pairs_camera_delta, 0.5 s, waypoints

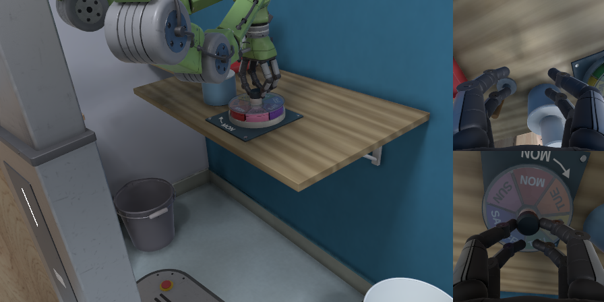R 93 -170 1076, 8 87 49, -70 -30 65, 29, tips 18 -23 146, 18 23 146, -18 14 144, -18 -12 143. L 68 -296 1260, 9 87 48, 20 46 -87, 57, tips 19 37 146, 18 -37 147, -18 -37 147, -18 36 147. Base. Camera 463, -9 -87 -49

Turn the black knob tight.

R: position x=+5 y=+8 z=-14 rotation rx=+4.6 ry=+46.8 rz=+26.0 grip=-15 thumb thumb_x=+0 thumb_y=+6 thumb_z=-2 index index_x=+0 index_y=-9 index_z=-3 middle middle_x=+0 middle_y=+1 middle_z=+0 ring ring_x=+0 ring_y=-1 ring_z=+0 | L: position x=+0 y=+0 z=+0 grip=-1 thumb thumb_x=+0 thumb_y=-1 thumb_z=+0 index index_x=+0 index_y=+0 index_z=+0 middle middle_x=+0 middle_y=+0 middle_z=+0 ring ring_x=+0 ring_y=+0 ring_z=+0 | base forward=+0 left=+0 turn_left=+0.0
